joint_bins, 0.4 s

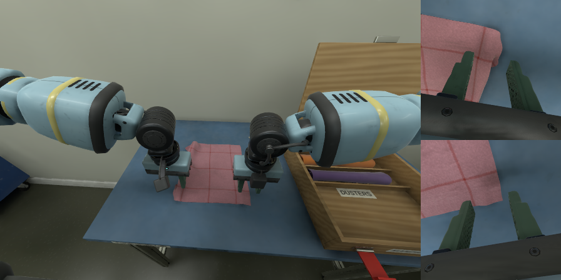R joints 138 26 -112 114 -79 72 83, 432 -90 61, 0 -1 -100, 0 -100 1, 42. L joints 143 33 -118 119 102 -69 79, 427 134 66, 0 0 -100, 0 100 0, 40. Torso joints 381. Base. Head 5 42. Camera 207 7 450, 74 6 -67, 9 -100 0

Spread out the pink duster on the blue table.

130 129 130 126 132 131 124 97 130 130 130 126 131 125 124 94 128 128 128 128 128 128
